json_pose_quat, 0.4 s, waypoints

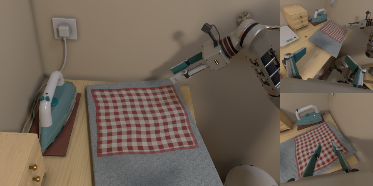R 498 -534 164, 74 -10 -66, -14 -99 0, 45. L 448 32 291, 34 -68 -65, -84 -52 11, 144. Camera 643 294 768, -2 -76 -64, -100 -2 6
{"right": {"position": [0.498, -0.534, 0.164], "rotation": [0.029, 0.910, -0.064, 0.409], "gripper": 0.045}, "left": {"position": [0.448, 0.032, 0.291], "rotation": [0.244, 0.805, -0.422, 0.339], "gripper": 0.144}}

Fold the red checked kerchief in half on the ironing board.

{"right": {"position": [0.473, -0.604, 0.089], "rotation": [0.068, 0.900, -0.150, 0.404]}}
